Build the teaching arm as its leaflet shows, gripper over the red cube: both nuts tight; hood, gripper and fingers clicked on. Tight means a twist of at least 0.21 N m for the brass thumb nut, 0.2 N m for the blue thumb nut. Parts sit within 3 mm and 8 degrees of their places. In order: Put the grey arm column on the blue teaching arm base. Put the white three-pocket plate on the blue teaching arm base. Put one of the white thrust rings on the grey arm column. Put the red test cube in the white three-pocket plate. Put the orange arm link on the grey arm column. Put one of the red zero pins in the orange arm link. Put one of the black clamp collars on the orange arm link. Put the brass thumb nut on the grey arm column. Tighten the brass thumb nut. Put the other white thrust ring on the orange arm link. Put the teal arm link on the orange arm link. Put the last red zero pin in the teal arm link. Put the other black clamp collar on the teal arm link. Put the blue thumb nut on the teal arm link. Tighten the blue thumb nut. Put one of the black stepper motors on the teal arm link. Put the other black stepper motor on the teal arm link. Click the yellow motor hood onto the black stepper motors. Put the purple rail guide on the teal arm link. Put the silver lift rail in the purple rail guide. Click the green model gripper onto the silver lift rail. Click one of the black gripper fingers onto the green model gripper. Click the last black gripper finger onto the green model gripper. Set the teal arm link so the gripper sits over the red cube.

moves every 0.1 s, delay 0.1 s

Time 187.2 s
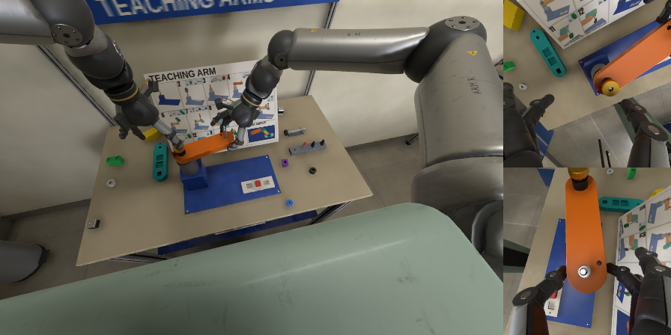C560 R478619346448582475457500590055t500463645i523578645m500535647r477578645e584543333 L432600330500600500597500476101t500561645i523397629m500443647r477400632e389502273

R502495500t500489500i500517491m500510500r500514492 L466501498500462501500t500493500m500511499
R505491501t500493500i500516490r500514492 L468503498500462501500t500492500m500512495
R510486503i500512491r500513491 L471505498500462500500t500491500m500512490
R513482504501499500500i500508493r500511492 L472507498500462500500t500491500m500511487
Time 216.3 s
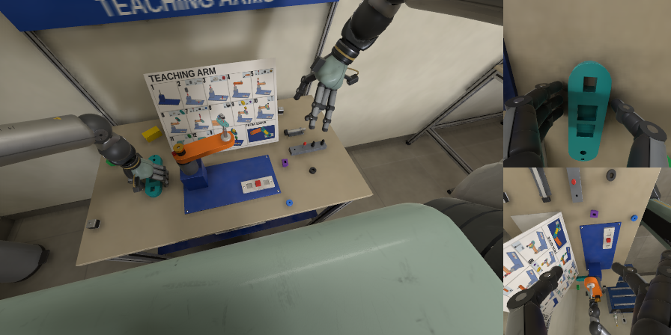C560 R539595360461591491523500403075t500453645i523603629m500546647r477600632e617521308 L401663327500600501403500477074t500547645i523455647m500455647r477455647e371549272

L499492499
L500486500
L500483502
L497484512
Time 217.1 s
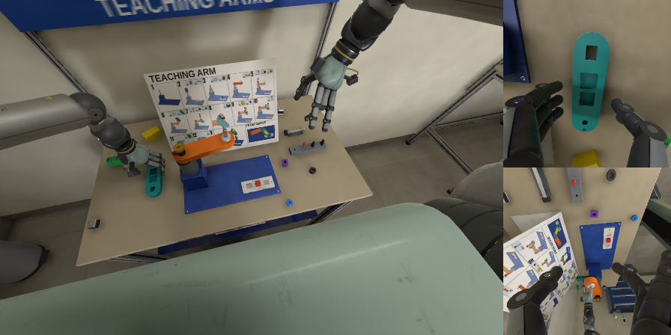C560 R539595360461591491523500403075t500453645i523603629m500546647r477600632e617521308 L399653338500600501403500477074t500547645i523455647m500455647r477455647e373547275

L495495519
L497497513
L498497508
L499498503
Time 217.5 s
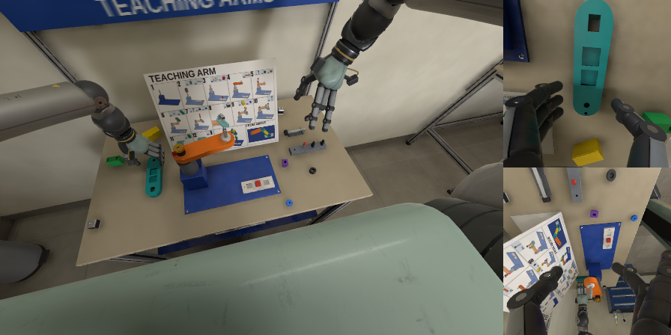C560 R539595360461591491523500403075t500453645i523603629m500546647r477600632e617521308 L397652346500600500403500477074t500547645i523455647m500455647r477455647e378547281

hold
hold
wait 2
L499503499e505500504
L499508499
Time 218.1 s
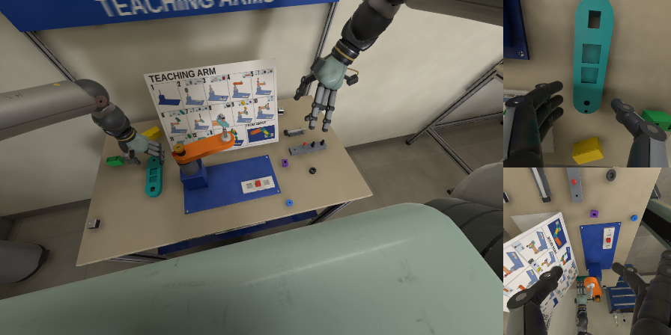C560 R539595360461591491523500403075t500453645i523603629m500546647r477600632e617521308 L397652347500600501403500477074t500547645i523455647m500455647r477455647e378547282

L500513499
L499517499499500500500
L499518499
L500514499
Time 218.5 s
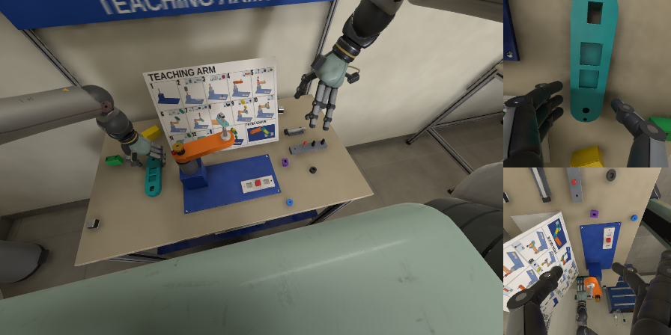C560 R539594360461591491523500403075t500453645i523603629m500546647r477600632e617520307 L396657347500600499403500477074t500547645i523455647m500455647r477455647e380548283

L500510499
L500506499
L500503498
hold
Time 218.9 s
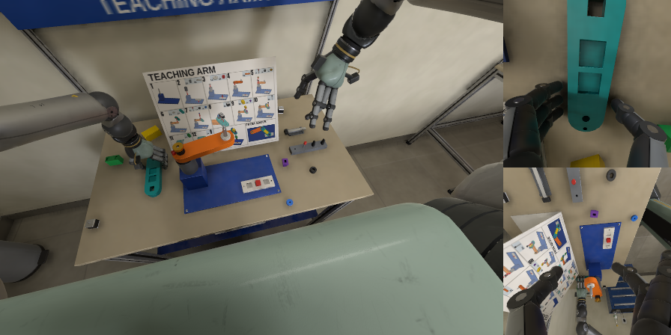C560 R539594360461591491523500403075t500453645i523603629m500546647r477600632e617521307 L397661347500600499403500477074t500547645i523455647m500455647r477455647e381551284

hold
Lt500498500i500502500m500502500r500502500
Lt500495500i500505500m500505500r500505500
hold
Lt500495500i500505500m500505500r500505500
Lt500495500i500505500m500505500r500505500
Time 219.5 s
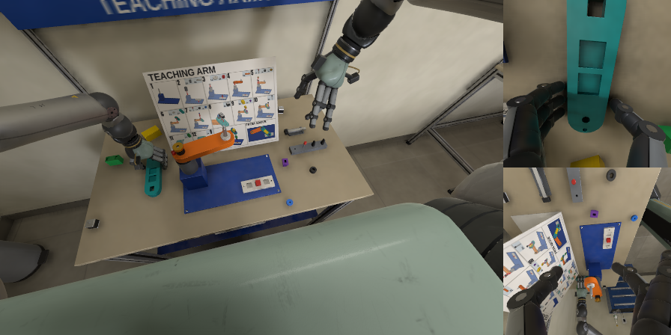C560 R539594360461591491523500403075t500453645i523603629m500546647r477600632e617521307 L397662347500600499403500477067t500544645i523459647m500459647r477459647e381551284

Lt500495500i500505500m500505500r500505500
Lt500495500i500505500m500505500r500505500
Lt500495500i500505500m500505500r500505500
Lt500495500i500505500m500505500r500505500
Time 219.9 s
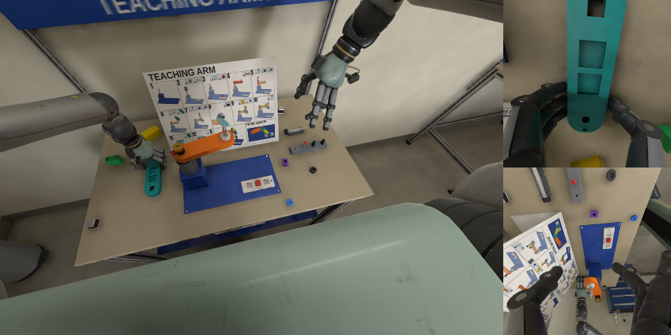C560 R539594360461591491523500403075t500453645i523603629m500546647r477600632e617521307 L396662347500600499403500477057t500539645i523464647m500464647r477464647e381551284

Lt500499500i500505500m500505500r500505500
Lt500495499i500502499m500502499r500502499
Lt500484497i500507499m500507499r500507499
Lt500474493i500511498m500511498r500511498
Lt500471491i500514497m500514497r500514497
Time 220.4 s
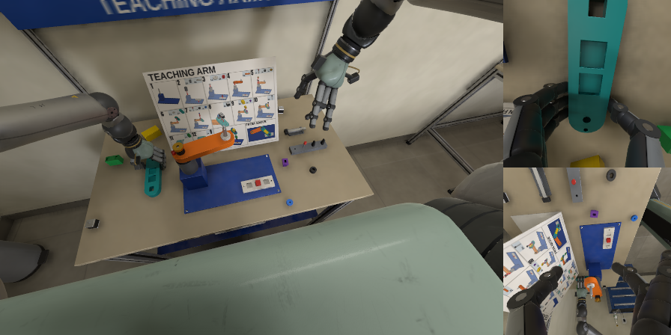C560 R539594360461591491523500403075t500453645i523603629m500546647r477600632e617521307 L396662347500600499403500477052t500536645i523467647m500467647r477467647e381551284

L500498499i500516497m500515497r500515497
L500495499m500516497r500516497
L500491499t500473492
L500487499
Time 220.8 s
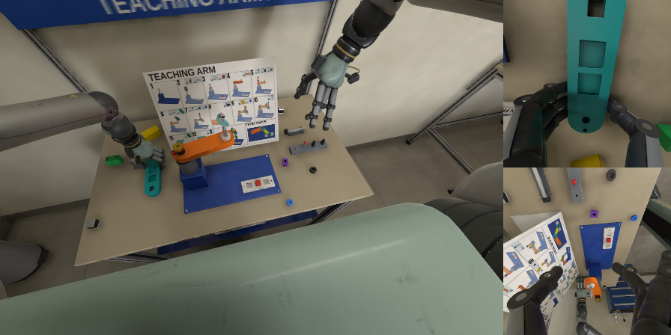C560 R539594360461591491523500403075t500453645i523603629m500546647r477600632e617521307 L397660347500600500403500477050t500535644i523467647m500467647r477467647e380551284

L500485499
L501486499
L501488499
L500493499
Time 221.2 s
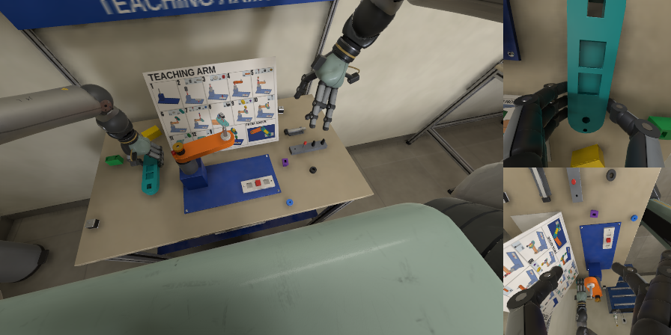C560 R539594360461591491523500403075t500453645i523603629m500546647r477600632e617521307 L397655347500600500403500477050t500535644i523467647m500467647r477467647e379548283

hold
hold
L502493498
L504486496500499500500
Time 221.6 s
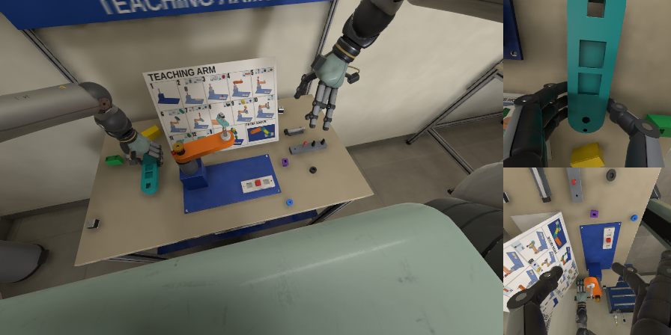C560 R539594360461591491523500403075t500453645i523603629m500546647r477600632e617521307 L397654347500600500403500477050t500535644i523467647m500467647r477467647e379547283

L507477495500497500500
L509470492499496500500
L512460491500494500500
L515454490500492500500e497475492
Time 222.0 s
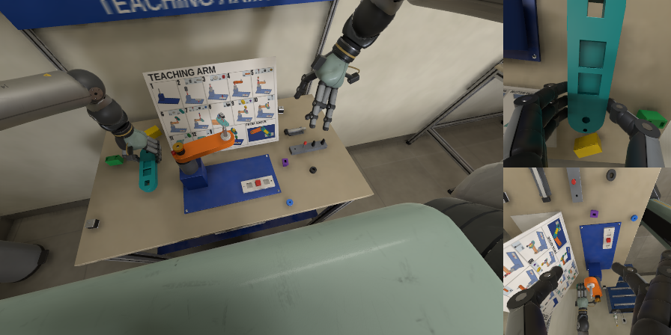C560 R539594360461591491523500403075t500453645i523603629m500546647r477600632e617521307 L400643344500600500404500472050t500535644i523467647m500467647r477467647e378543281

L516449489499491499500e502465494
L517446488499490499500e506459494
L518445488499489500500e508460494
L520446488499489500500e511459493
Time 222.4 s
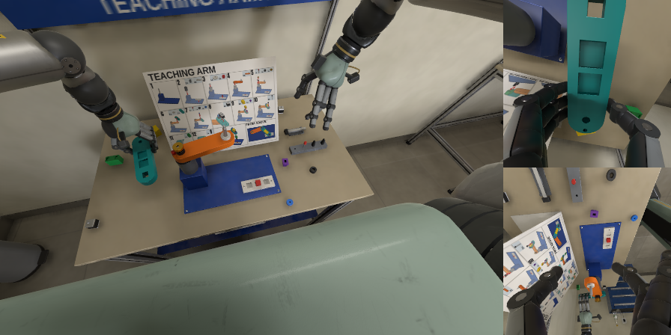C560 R539593360461591491523500403075t500453645i523603629m500546647r477600632e617520307 L407620340500600500409500458050t500535644i523467647m500467647r477467647e377529276

L527450488499488499500e515460495
L534456488499488499500e519463498
L543464490499488500500e523469504
L549474492499488500500e525479511
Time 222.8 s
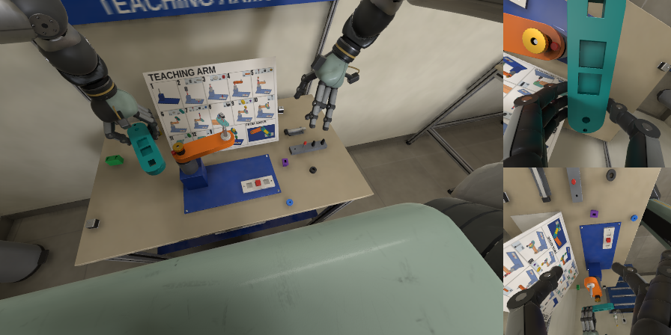C560 R539594360461591491523500403075t500453645i523603629m500546647r477600632e617521308 L420600335500600500418500443050t500535644i523467647m500467647r477467647e382511273

L554483494499489499500e527485515
L557489494499489499500e531484516
L556495494499489499500e533489519
L555498495500490499500
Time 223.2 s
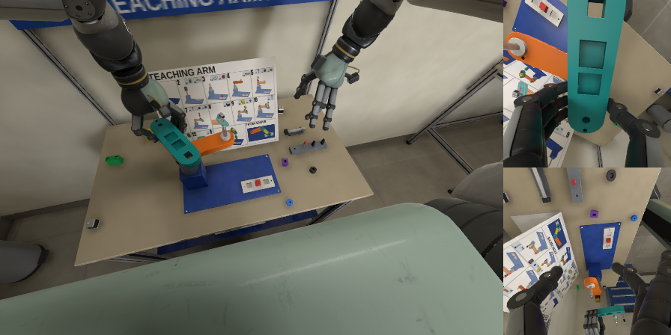C560 R539594360461591491523500403075t500453645i523603629m500546647r477600632e616521307 L444594333500600499429499429050t500535644i523467647m500467647r477467647e394503278

L550499496500492499500
L543499496500494499500
L535499497500495499500
L528499497500496499500e521500511
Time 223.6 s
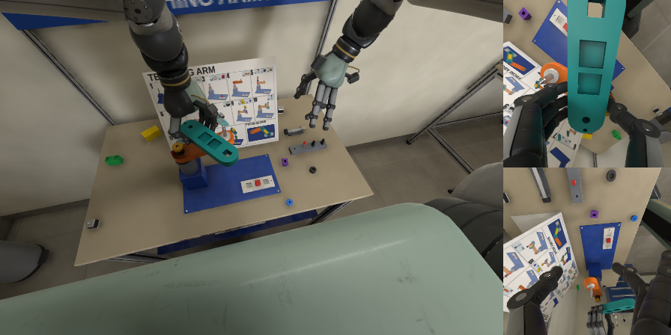C560 R539594360460591491523500403075t500453645i523603629m500546647r477600632e616520307 L464594332500600499438499422050t500535644i523467647m500467647r477467647e406502286

L519499497
L512499497500499499500
L505499498
hold
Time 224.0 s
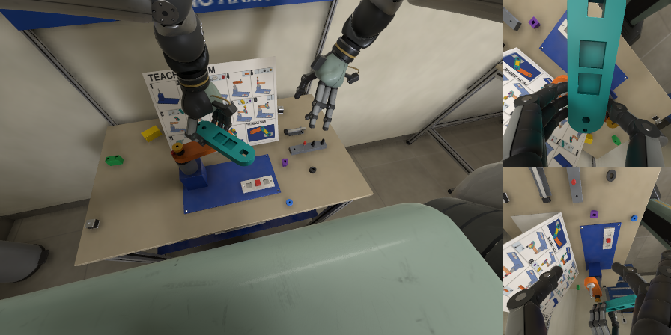C560 R539594360460591491523500403075t500453645i523603629m500546647r477600632e616520308 L473594332501600499441499419050t500535644i523467647m500467647r477467647e412502290

hold
hold
hold
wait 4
L498499498
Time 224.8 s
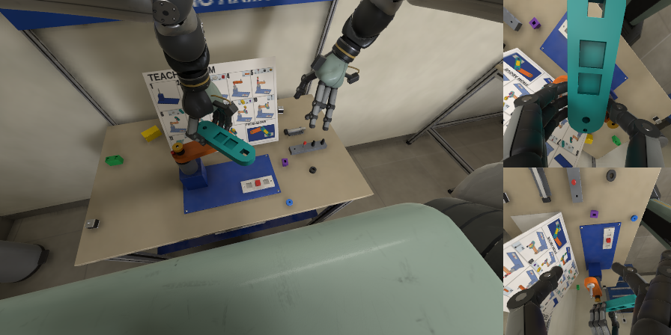C560 R539594360460591491523500403075t500453645i523603629m500546647r477600632e616521307 L473594332501600499441500419050t500535644i523467647m500467647r477467647e413502290

hold
hold
hold
L503500503
L508500507
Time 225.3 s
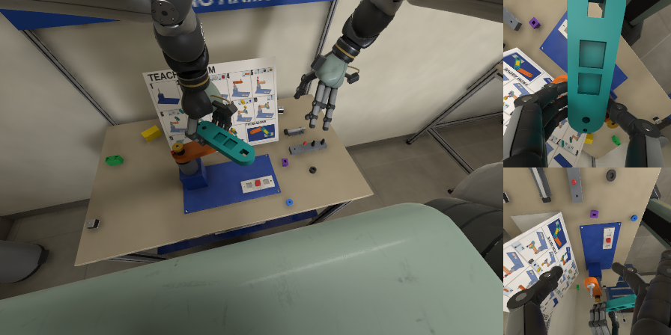C560 R539594360460591491523500403075t500453645i523603629m500546647r477600632e616521307 L472594332501600499441500419050t500535644i523467647m500467647r477467647e412502290

L512501510500500501500
L515502513
L515502514
L514502513501501500500
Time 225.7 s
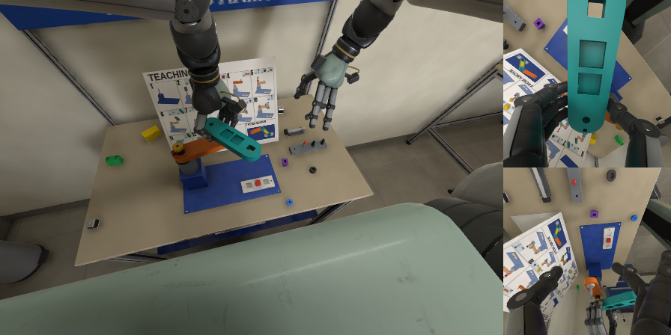C560 R539594360461591491523500403075t500453645i523603629m500546647r477600632e616521307 L477595336500600498441499420050t500535644i523467647m500467647r477467647e419503293

L512503511
L509505507
L504508503
L500508500
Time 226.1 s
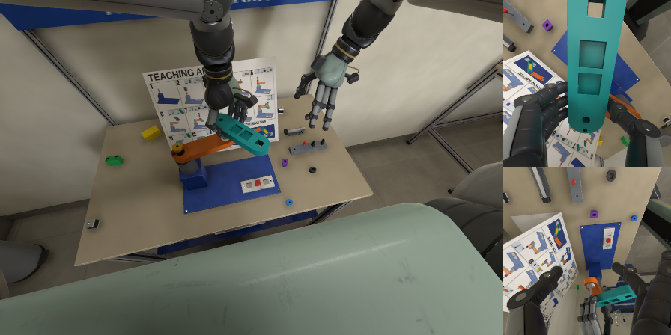C560 R539594360460591491523500403075t500453645i523603629m500546647r477600632e616520307 L483597342499600499440499420050t500535644i523467647m500467647r477467647e426505296

L499504499
hold
hold
hold
hold
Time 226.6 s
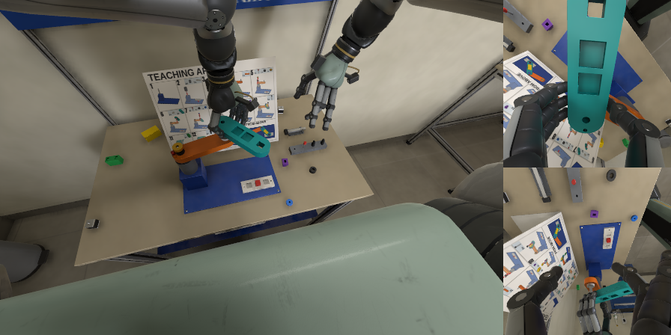C560 R539594360460591491523500403075t500453645i523603629m500546647r477600632e616520307 L483599342500600499440499420050t500535644i523467647m500467647r477467647e427506297

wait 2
L499501498e501500500
L499503497501500499500
L499504497
L499504498
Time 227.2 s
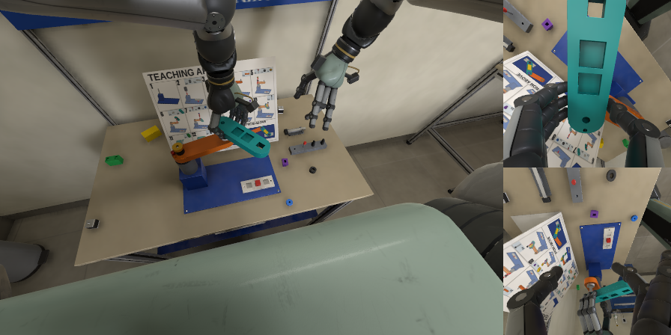C560 R539594360460591491523500403075t500453645i523603629m500546647r477600632e616520307 L483600342500600500440500420050t500535644i523467647m500467647r477467647e426506297

hold
hold
hold
hold
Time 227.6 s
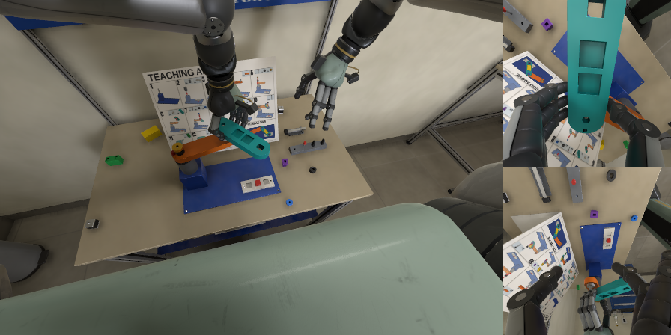C560 R539594360460591491523500403075t500453645i523603629m500546647r477600632e616520307 L483601342500600500440500420050t500535644i523467647m500467647r477467647e426507297

hold
L499503498
L499508498
L499512499
L498513499
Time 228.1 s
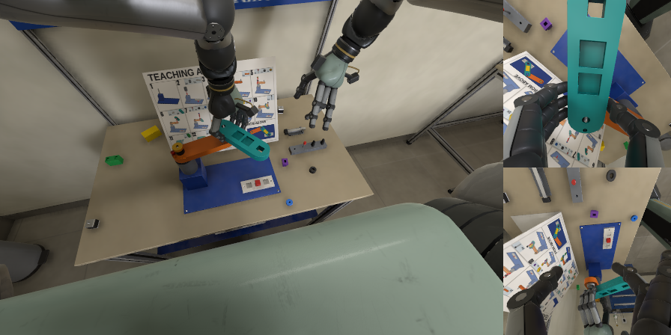C560 R539594360460591491523500403075t500453645i523603629m500546647r477600632e616520307 L483604342500600500440500420050t500535644i523467647m500467647r477467647e426508298

L498511499
L499507498
L499503498
hold
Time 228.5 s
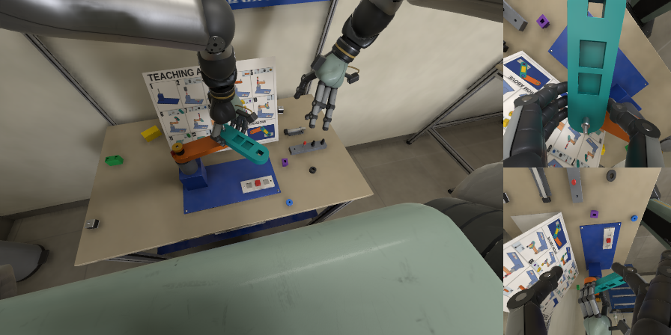C560 R539594360460591491523500403075t500453645i523603629m500546647r477600632e616520307 L483609342500600500440500420050t500535644i523467647m500467647r477467647e425511299

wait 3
Lt500480495i500512497m500512498r500512498
Lt500493499i500504499m500504499r500504499
Lt500501500i500499500m500499500r500499500
hold
Lt500501500i500499500
Lm500499500r500499500
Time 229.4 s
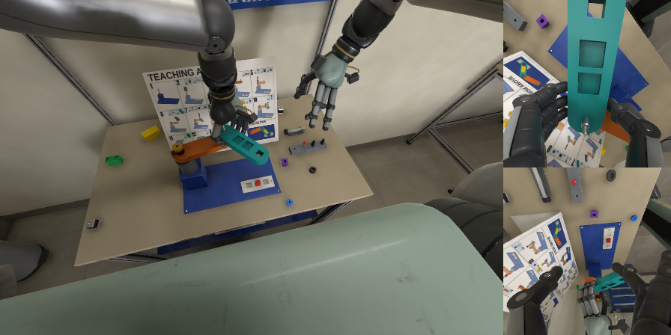C560 R539594360460591491523500403075t500453645i523603629m500546647r477600632e616520307 L483609342500600500440500420054t500536645i523465647m500465647r477465647e425511300

Lt500503500i500497500m500497500r500497500
Lt500506500i500494500m500494500r500494500
Lt500507500
Lt500504500i500497500m500497500r500497500
hold
